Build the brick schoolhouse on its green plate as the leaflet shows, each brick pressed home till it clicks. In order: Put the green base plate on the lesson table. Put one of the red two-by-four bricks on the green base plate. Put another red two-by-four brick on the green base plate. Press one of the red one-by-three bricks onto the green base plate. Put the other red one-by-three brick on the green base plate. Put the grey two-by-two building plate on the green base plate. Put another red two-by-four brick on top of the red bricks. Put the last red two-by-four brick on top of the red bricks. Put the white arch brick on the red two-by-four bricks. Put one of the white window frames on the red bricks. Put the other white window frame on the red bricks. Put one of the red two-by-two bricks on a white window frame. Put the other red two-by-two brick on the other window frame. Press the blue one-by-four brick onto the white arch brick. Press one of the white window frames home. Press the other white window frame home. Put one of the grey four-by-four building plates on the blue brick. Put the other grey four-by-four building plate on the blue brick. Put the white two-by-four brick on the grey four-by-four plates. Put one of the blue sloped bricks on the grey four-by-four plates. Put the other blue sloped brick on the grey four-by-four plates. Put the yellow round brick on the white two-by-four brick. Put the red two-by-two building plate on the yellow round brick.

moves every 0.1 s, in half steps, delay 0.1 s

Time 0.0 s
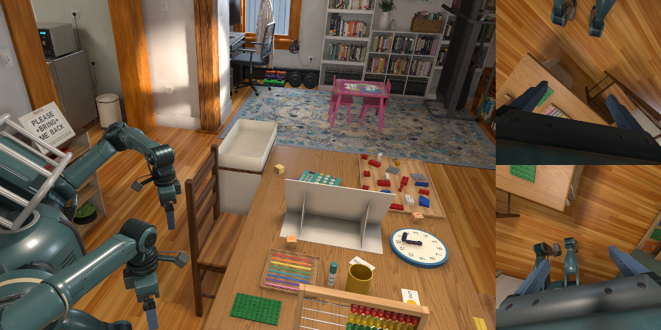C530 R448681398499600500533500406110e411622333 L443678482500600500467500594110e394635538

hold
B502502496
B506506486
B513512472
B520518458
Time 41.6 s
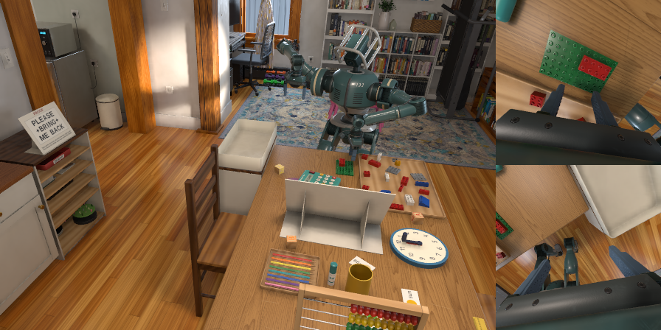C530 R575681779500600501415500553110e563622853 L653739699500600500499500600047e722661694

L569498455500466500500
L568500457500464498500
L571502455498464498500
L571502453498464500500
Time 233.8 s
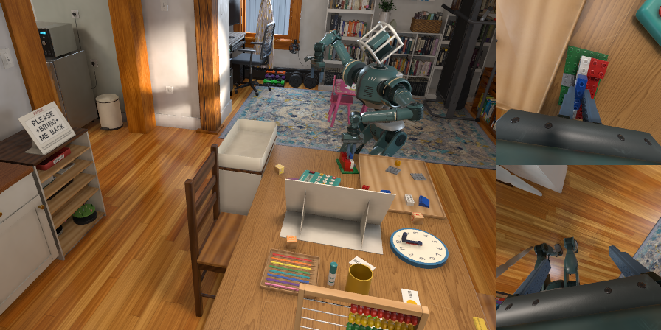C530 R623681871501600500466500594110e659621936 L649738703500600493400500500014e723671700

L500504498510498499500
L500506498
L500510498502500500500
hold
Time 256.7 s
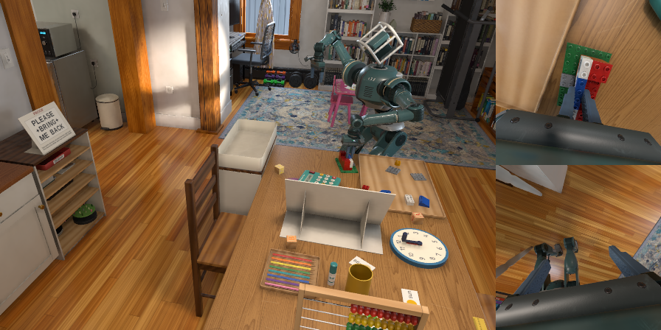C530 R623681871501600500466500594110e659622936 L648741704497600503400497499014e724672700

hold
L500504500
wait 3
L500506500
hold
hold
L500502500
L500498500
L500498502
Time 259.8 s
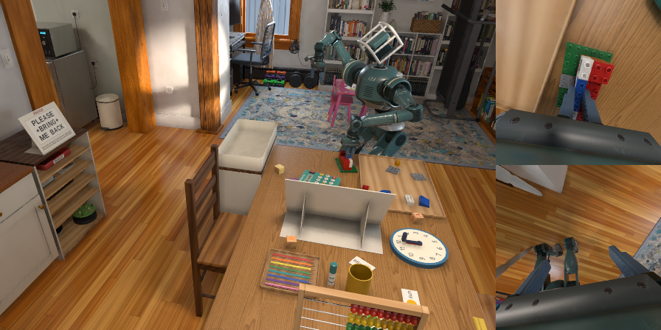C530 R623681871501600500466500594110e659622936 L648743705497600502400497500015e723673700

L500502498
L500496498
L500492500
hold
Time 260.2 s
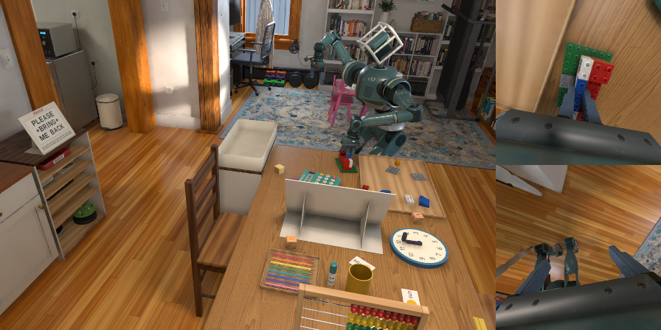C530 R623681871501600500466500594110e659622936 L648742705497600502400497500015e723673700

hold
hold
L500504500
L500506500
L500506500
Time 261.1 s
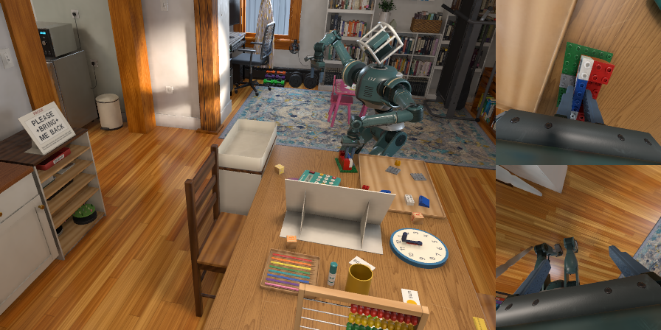C530 R623681871501600500466500594110e659622936 L648743705497600502400497500022e723673700

L500498500
L500488500
L500478500
L500470500
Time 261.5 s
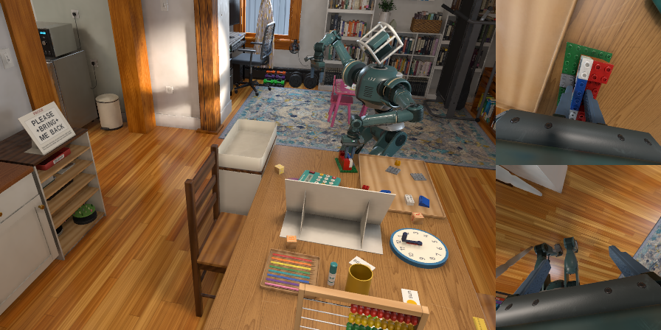C530 R623681871501600500466500594110e659622936 L648741705497600502400497500023e723673700

L500470500
L500480500
L500494500
hold
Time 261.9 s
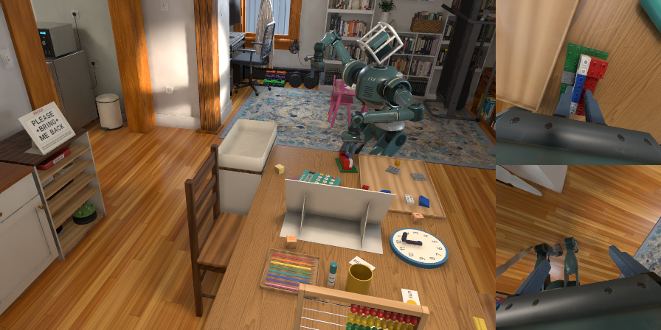C530 R623681871501600500466500594110e659622936 L648736705497600502400497500023e724671700

hold
L500498512500500500477e502492502
L501496522
L502498516
hold
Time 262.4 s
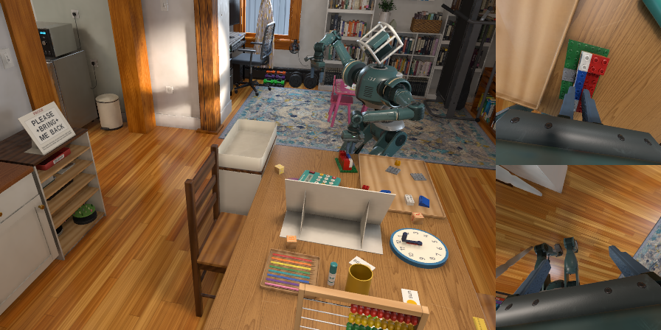C530 R623681871501600500466500594110e659622936 L648736707497600502400497500009e724670700

hold
L500500500
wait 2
L503502535498500498500
L505506565495500493500
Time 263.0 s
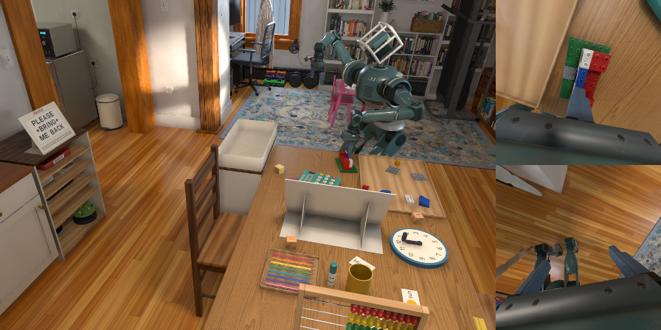C530 R623681871501600500466500594110e659622936 L648736708497600502400497500000e724670700

L503510551
L502514518
L502518500
L500518500
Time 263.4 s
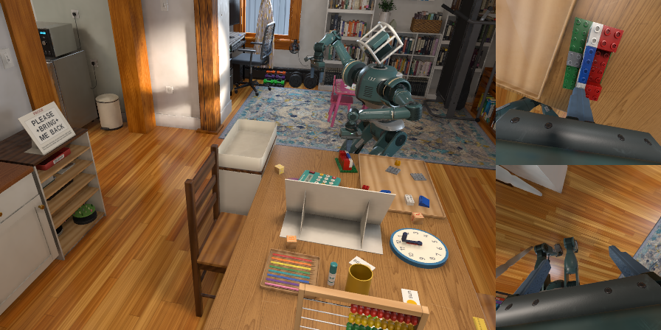C530 R623681871501600500466500594110e659622936 L649738717500600500400500500000e721671700

L500520500
L500526500
hold
hold
hold
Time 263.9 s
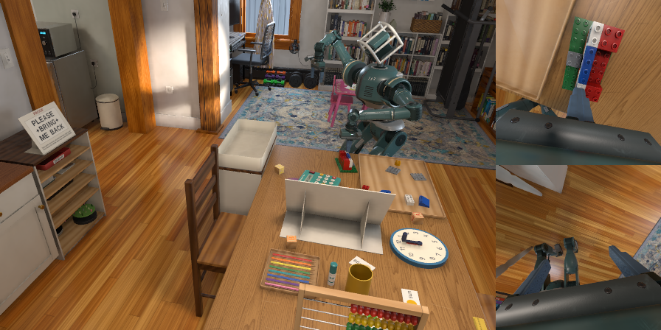C530 R623681871501600500466500594110e659621936 L649738717499600500400499500000e721671700

L502514500
L502500498
L501492494
L499486490
L499488492
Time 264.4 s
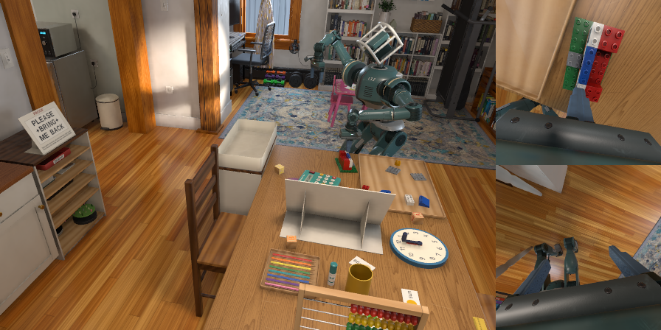C530 R623681871501600500466500594110e659622936 L649738717500600500400500500000e721671700

hold
hold
hold
L500502456
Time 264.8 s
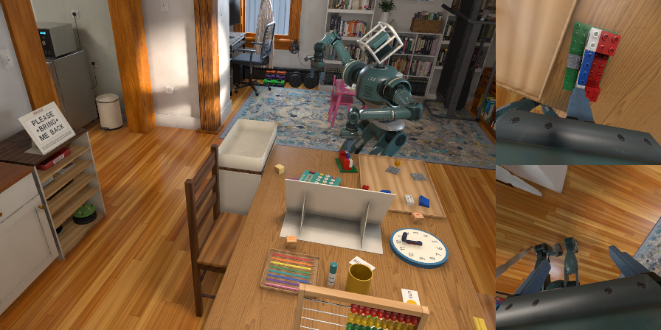C530 R623681871501600500466500594110e659622936 L649736716500600500400500500000e722671700

L499502413
L502502395
L501502403e500498502
L500508439e498498500
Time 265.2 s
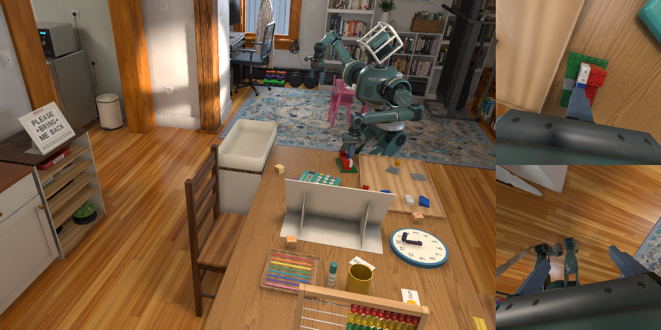C530 R623681871501600500466500594110e659622936 L649737698500600500400500500000e723671700

L499512480e498498502
L500516500
L500516502
L500522502
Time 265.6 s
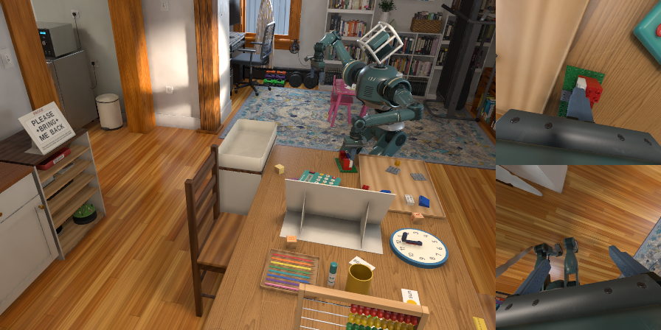C530 R623681871501600500466500594110e659621936 L649738693500600500400500500000e723671700

L500526502
hold
L500528502
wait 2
L500510500
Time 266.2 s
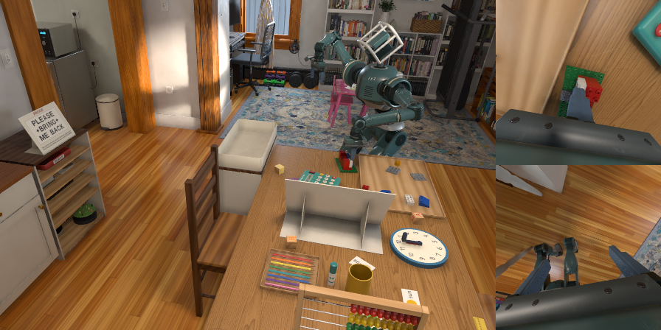C530 R623681871501600500466500594110e659621936 L649738693499600500400499500000e723671700

L500496502500500498520
L500492502
hold
hold
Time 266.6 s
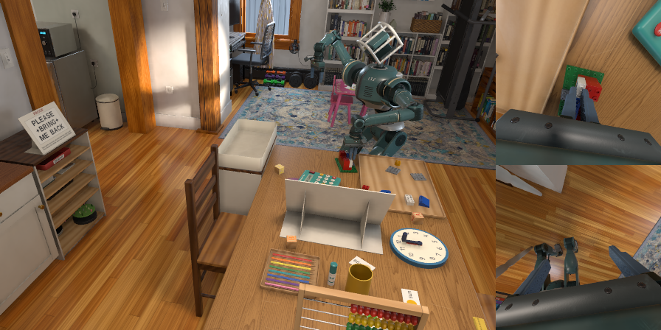C530 R623681871501600500466500594110e659622936 L649737693500600500400500500014e723671700

hold
hold
L502498500
L510490497
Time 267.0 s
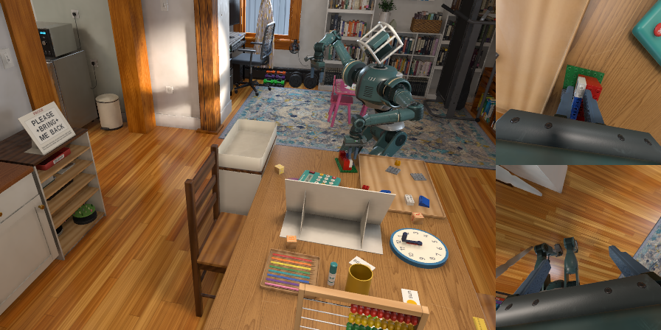C530 R623681871501600500466500594110e659621936 L649737693500600500400500500020e723671700

L523484493
L548488488
L575494484500500500540
L592498478502500500540
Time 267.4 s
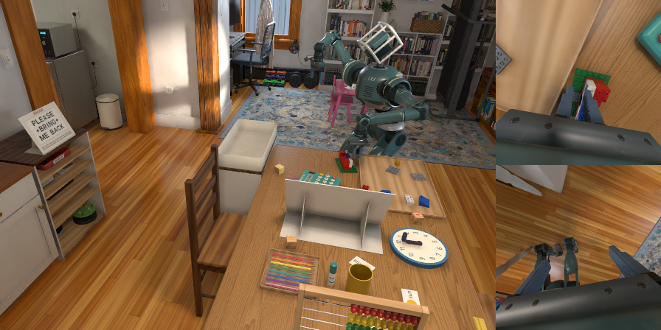C530 R623681871501600500466500594110e659621936 L657735691500600500400500500021e729670700

L600500477502500500540
L602500477500500500540
L602500477500500500534
L602500475500500498500
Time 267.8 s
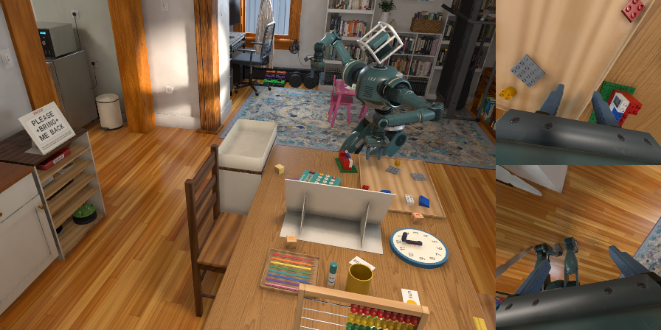C530 R623681871501600500466500594110e659621936 L678734686499600500400499500057e749672703

L602500475e580512537
L602500477e579516541
L602502477
L602508475
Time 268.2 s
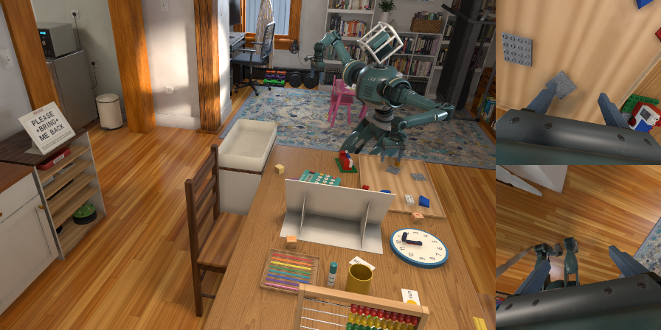C530 R623681871501600500466500594110e659622936 L701735681500600500400500500078e767674710

L600514477
L598524477e551508543
L592534478e543508540
L581538481e532506533
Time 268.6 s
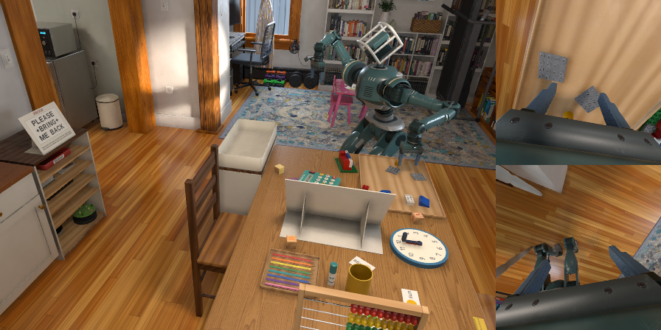C530 R623681871501600500466500594110e659622936 L722739676500600500400500500078e781676720

L569536485e523506525
L548530490500502500500
L531524492
L515514496
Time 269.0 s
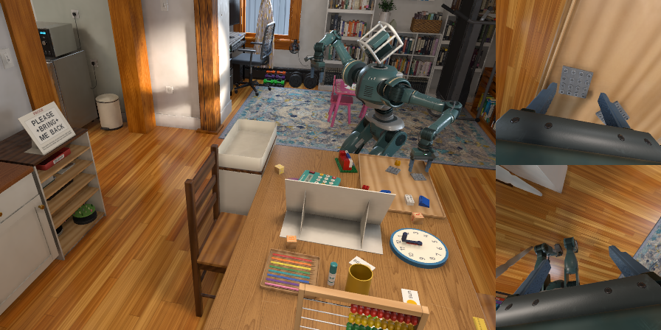C530 R623681871501600500466500594110e659621936 L735746673500600500400500501078e787677726

L504508499
hold
L500502500
hold
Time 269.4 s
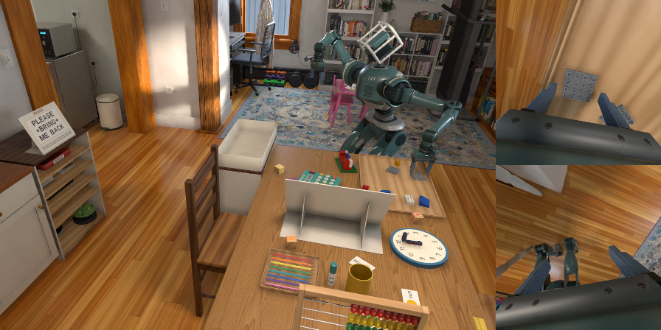C530 R623681871501600500466500594110e659621936 L737748673500600500400500501078e787677727

hold
L500512500500498500500
L500522498
L500526498
L500524500
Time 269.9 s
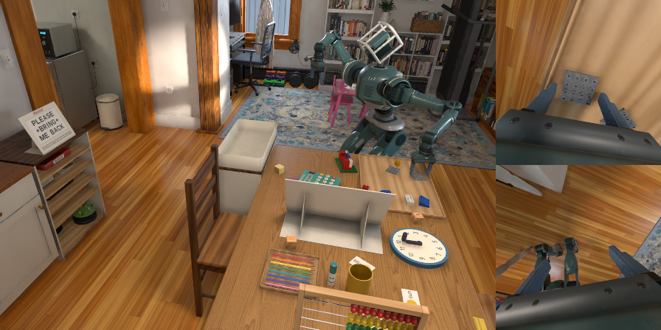C530 R623681871501600500466500594110e659621936 L737751673500600500400500500078e786677726

L500516500
L500510500500500500474
hold
L500500500
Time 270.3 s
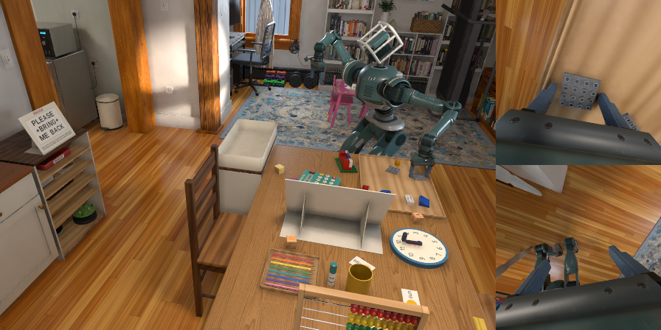C530 R623681871501600500466500594110e659621936 L737754673500600500400500500073e786677725

L500498500
hold
hold
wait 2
L500480500
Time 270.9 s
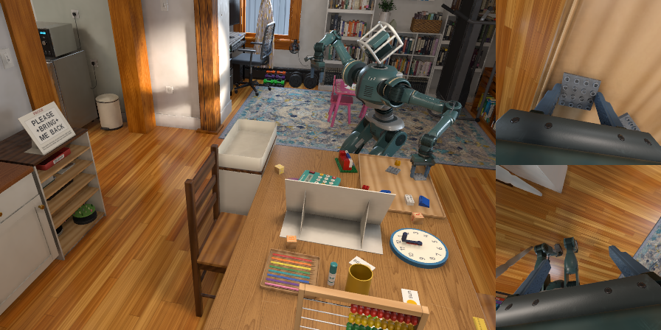C530 R623681871501600500466500594110e659621936 L737754673500600500400500500063e786677725

L496458501e509500509
L481440510e505496505
L461434517e497494496
L436442528e486494484
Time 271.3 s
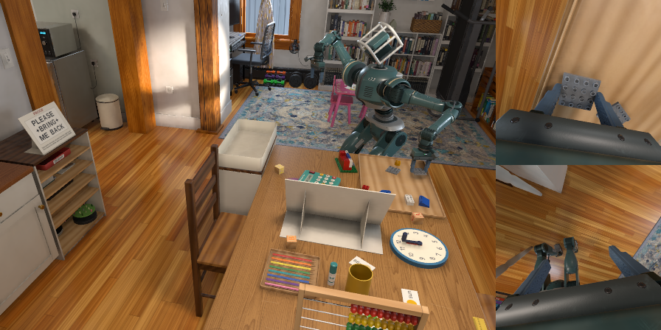C530 R623681871501600500466500594110e659622936 L734744674500600500400500500063e787677727

L415456535e472496470
L408476542e466494465
L403490544e457498460
L403498544
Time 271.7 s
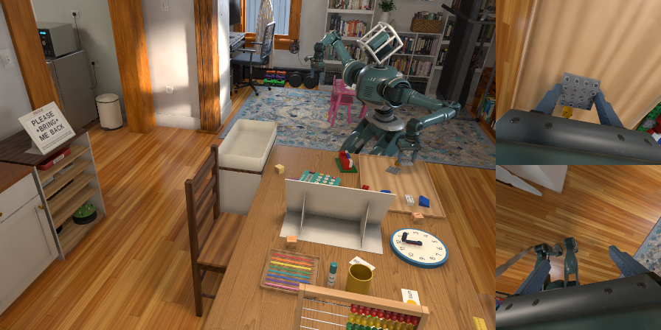C530 R623681871501600500466500594110e659622936 L716736682500600500400500500063e782675721

L399500545
L399500545
L401500543
L401502543
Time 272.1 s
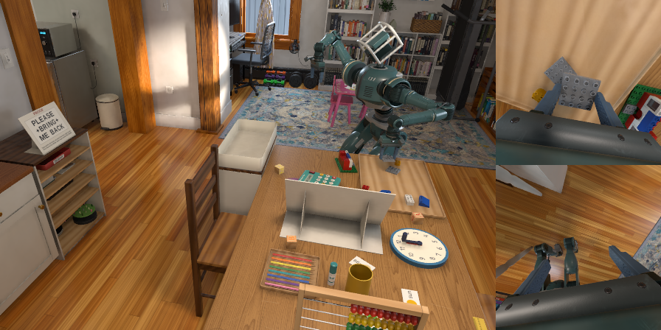C530 R623681871501600500466500594110e659622936 L694736692501600500400501500063e768674711

L401500545
L401500545
L403500544
L401500543
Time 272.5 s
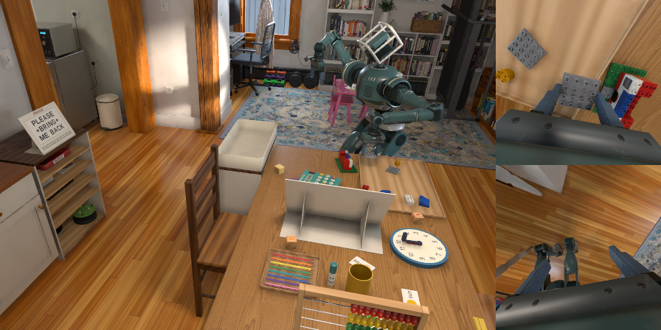C530 R623681871501600500466500594110e659622936 L672736702501600500400501500063e750672703

Re500500500 L404500542e401488489
L412500539
L427498531
L446500523
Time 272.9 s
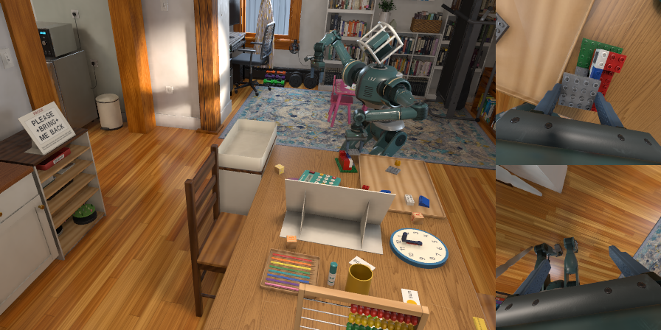C530 R623681871501600500466500594110e659622936 L652736710501600500400501500063e728670700

L463500517
L481502510
L494504503
L500504498
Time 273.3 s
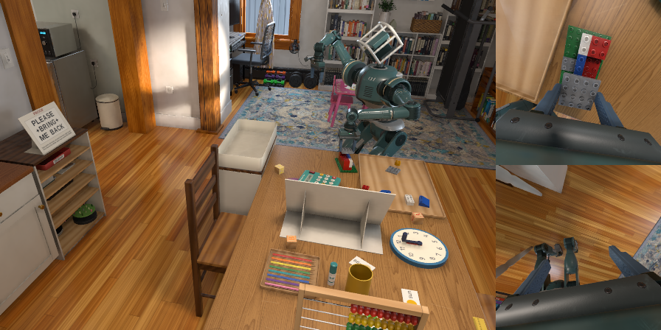C530 R623681871501600500466500594110e659622936 L646736713500600501400500500063e719670700

L502504498
hold
hold
hold
L500504500
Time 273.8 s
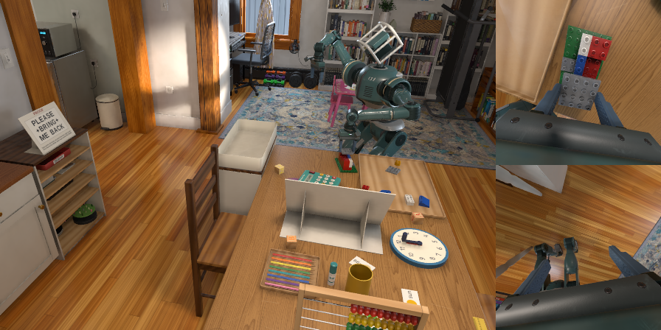C530 R623681871501600500466500594110e659622936 L646737713500600501400500500063e719670700

L502510500
L502512500
L500510500
hold
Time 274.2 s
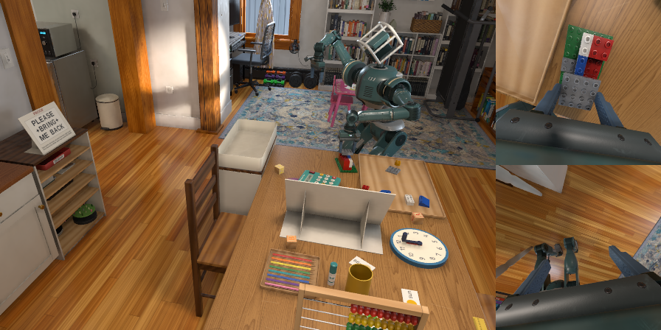C530 R623681871501600500466500594110e659622936 L646738713500600501400500500063e719671700

hold
L500508500
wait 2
L500504500
L500500500
L498498500
hold
L498502500
L500506500
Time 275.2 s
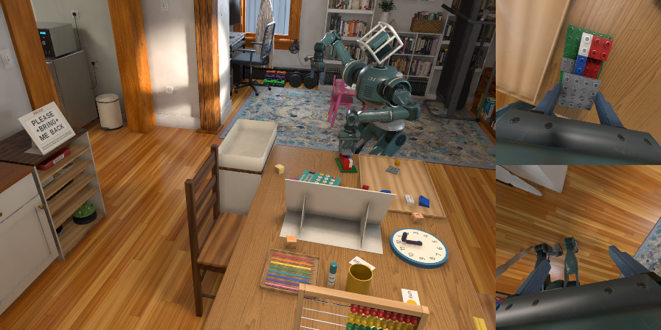C530 R623681871501600500466500594110e659622936 L646738713500600501400500500063e719671700

L500508500
L500514500
L500522500
L500528500
L502532500
